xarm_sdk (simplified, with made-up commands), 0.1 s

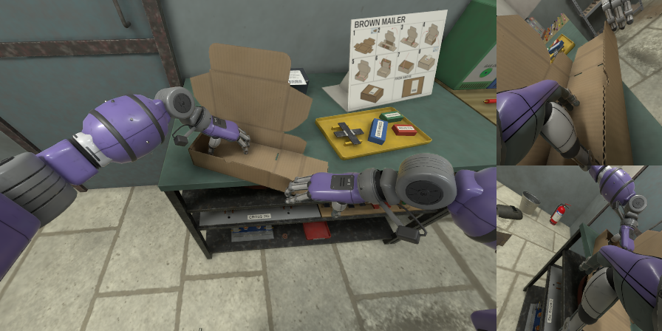R 367 -179 30, 17 8 -98, 38 91 14, 96, tips 15 -12 123, 21 104 125, 4 106 125, -12 106 122. L 577 20 15, 13 0 -99, -10 99 -2, 95, tips 15 9 124, 21 -101 125, 4 -101 125, -13 -101 122. Base. Head -5 51. Camera 159 -6 458, 63 -5 -78, -8 -100 0
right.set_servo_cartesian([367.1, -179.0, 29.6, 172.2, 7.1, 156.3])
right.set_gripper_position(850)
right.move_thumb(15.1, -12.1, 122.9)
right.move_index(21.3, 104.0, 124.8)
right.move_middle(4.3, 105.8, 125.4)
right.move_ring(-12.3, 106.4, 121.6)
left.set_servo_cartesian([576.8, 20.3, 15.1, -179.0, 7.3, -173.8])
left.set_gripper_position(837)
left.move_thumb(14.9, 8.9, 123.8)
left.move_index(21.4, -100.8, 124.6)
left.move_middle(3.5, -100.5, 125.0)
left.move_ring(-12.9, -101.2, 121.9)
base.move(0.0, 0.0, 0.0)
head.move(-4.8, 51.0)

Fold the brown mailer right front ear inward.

right.set_servo_cartesian([408.5, -178.8, 23.5, 173.7, 4.4, 151.9])
right.move_thumb(15.1, -12.2, 122.9)
right.move_index(21.5, 105.8, 124.6)
right.move_middle(4.4, 105.7, 125.2)
right.move_ring(-12.4, 106.5, 121.6)
left.set_servo_cartesian([575.7, 22.3, -3.0, -178.9, 6.4, -173.7])
left.set_gripper_position(705)
left.move_thumb(20.0, -9.7, 126.9)
left.move_index(21.4, -99.6, 124.8)
left.move_middle(3.3, -96.1, 126.1)
left.move_ring(-12.8, -100.4, 121.1)
base.move(0.1, 0.1, 0.0)
